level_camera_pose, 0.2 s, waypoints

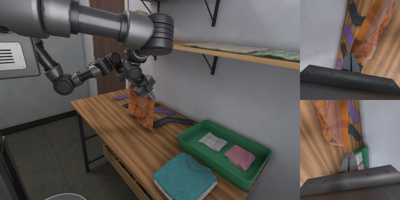R 34 342 790, 51 78 36, 59 -62 52, 2. L -90 338 1004, 59 77 25, -59 62 -53, 2. Base. Camera 585, 2 41 91, 100 -5 0
R509586447551578536559438552002 L478584501559577525441562447002 B500500500

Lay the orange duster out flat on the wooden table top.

R505589445551578536559438552000 L473589498558577526441562447000
